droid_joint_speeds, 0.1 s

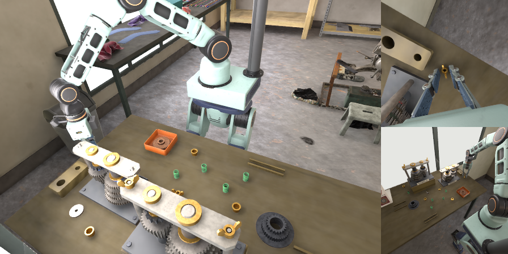R joints 41 48 19 86 -19 49 -149, 531 -264 31, 0 0 -100, -71 -70 0, 30. Torso joints 404. Base. Camera 855 392 649, -64 -42 -64, -50 87 -7

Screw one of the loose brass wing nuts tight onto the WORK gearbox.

[-0.01, 0.01, 0.00, -0.02, 0.00, 0.00, 0.01, 0.78, 0.000, 0.000, 0.000, 0.00]
